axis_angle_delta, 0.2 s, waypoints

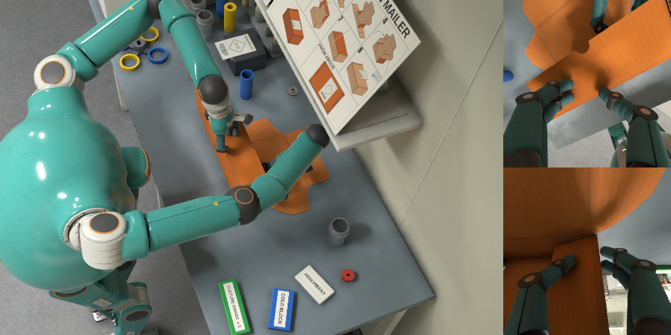R 492 -92 54, -56 -2 -83, 2 -100 1, 37, tips 0 -26 145, 12 27 147, -12 28 147. L 425 30 163, 17 -2 -99, -56 -83 -8, 36, tips 0 26 144, 12 -27 146, -12 -27 147. Base. Camera 71 -927 1662, 22 48 -85, 94 -35 4

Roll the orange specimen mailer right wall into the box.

right position: -3.0 -0.7 -1.8; rotation: -0.01 1.00 0.01 9.7; gripper: 3.0; thumb: 0.0 0.1 0.0; index: 0.0 -0.2 0.0; middle: 0.0 -0.7 0.0
left position: 0.0 0.3 -1.0; rotation: 0.98 0.22 0.00 1.0; gripper: 3.9; thumb: 0.0 0.3 0.2; index: 0.0 0.0 0.0; middle: 0.0 -0.1 0.1
base: -0.1 0.0 0.0
